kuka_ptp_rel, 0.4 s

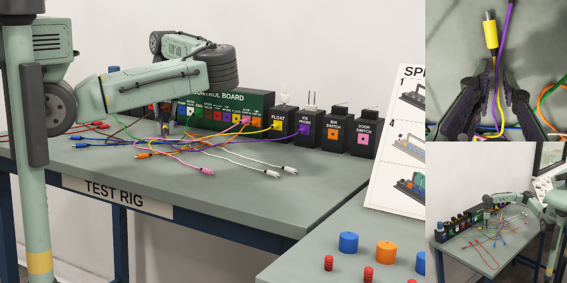R joints 34 99 -85 104 100 -93 28, 692 161 18, 0 0 -100, 68 -74 0, 18. Torso joints 618. Base. Camera -339 -953 394, 72 65 -26, 67 -74 1

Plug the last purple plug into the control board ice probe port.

PTP_REL {A1 -0.01, A2 -0.01, A3 0.00, A4 -0.05, A5 -0.01, A6 0.00, A7 -0.04}
GRIP(0.0)
